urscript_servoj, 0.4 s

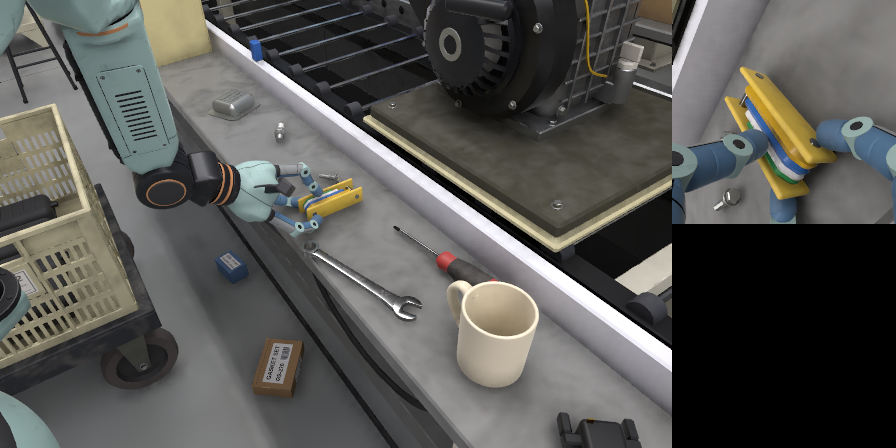R joints -83 52 115 -132 53 -20, 135 577 25, 57 58 -58, -40 -42 -81, 37, tips 0 -20 146, 28 15 147, -25 14 147. Torso joints 158. Camera 369 -41 521, -23 73 -64, 97 24 -7
servoj([-1.4426, 0.9012, 2.0063, -2.3109, 0.9275, -0.3552])
rq_move(188)
set_thumb([0.000, -0.020, 0.146])
set_index([0.028, 0.015, 0.147])
set_middle([-0.025, 0.014, 0.147])
set_torso([0.158])

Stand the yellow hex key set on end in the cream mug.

rq_move(200)
set_thumb([0.000, -0.013, 0.145])
set_index([0.023, 0.013, 0.146])
set_middle([-0.021, 0.012, 0.145])
